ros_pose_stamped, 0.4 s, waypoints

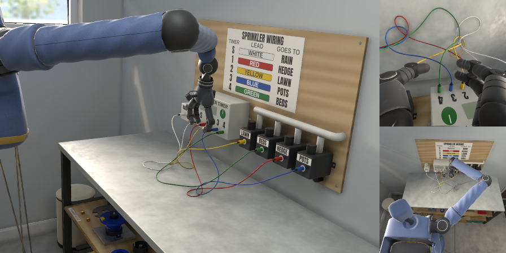R 816 -273 1109, 7 20 -98, 5 98 20, 56, tips 0 -40 165, 15 39 167, -15 39 166. Base. Camera -160 -1661 1583, 53 80 -27, 84 -54 6
pose: {position: {x: 0.8159, y: -0.2732, z: 1.1093}, orientation: {x: 0.027, y: 0.994, z: 0.102, w: 0.031}}
gripper: {position: 0.0560}
thumb: {thumb_x: 0.0000, thumb_y: -0.0399, thumb_z: 0.1648}
index: {index_x: 0.0152, index_y: 0.0386, index_z: 0.1668}
middle: {middle_x: -0.0152, middle_y: 0.0385, middle_z: 0.1660}
base: {forward: 0.0000, left: 0.0000, turn_left: 0.000}

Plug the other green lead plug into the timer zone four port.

pose: {position: {x: 0.7229, y: -0.2719, z: 1.1348}, orientation: {x: 0.026, y: 0.994, z: 0.103, w: 0.025}}
gripper: {position: 0.0563}
thumb: {thumb_x: 0.0000, thumb_y: -0.0397, thumb_z: 0.1645}
index: {index_x: 0.0152, index_y: 0.0391, index_z: 0.1670}
middle: {middle_x: -0.0152, middle_y: 0.0391, middle_z: 0.1661}
base: {forward: 0.0001, left: 0.0000, turn_left: 0.000}
